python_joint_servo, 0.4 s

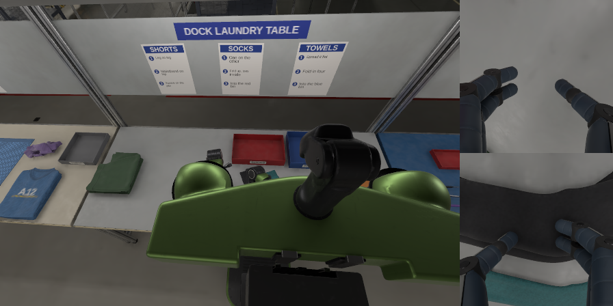R joints -40 13 66 30 -106 50, 356 77 24, 0 0 -100, 99 -15 0, 46, tips 0 -32 146, 12 31 147, -12 31 146. L joints 10 3 91 4 -110 16, 502 304 93, 37 17 -91, -82 -39 -41, 46, tips 0 32 145, 12 -31 146, -12 -31 147. Torso joints 768. Base. Camera -109 122 1248, 55 8 -83, 8 -100 -5
right.servo_j([-0.695, 0.226, 1.146, 0.520, -1.843, 0.867])
right.gripper.move(0.046)
right.move_thumb(0.000, -0.032, 0.146)
right.move_index(0.012, 0.031, 0.147)
right.move_middle(-0.012, 0.031, 0.146)
left.servo_j([0.178, 0.053, 1.596, 0.077, -1.914, 0.280])
left.gripper.move(0.046)
left.move_thumb(0.000, 0.032, 0.145)
left.move_index(0.012, -0.031, 0.146)
left.move_middle(-0.012, -0.031, 0.147)
torso.move(0.768)
base.move(0.000, 0.000, 0.000)

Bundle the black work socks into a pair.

right.servo_j([-0.696, 0.235, 1.112, 0.517, -1.821, 0.854])
right.move_index(0.012, 0.031, 0.146)
right.move_middle(-0.012, 0.031, 0.147)
left.servo_j([0.178, 0.054, 1.595, 0.077, -1.914, 0.280])
left.move_index(0.012, -0.031, 0.147)
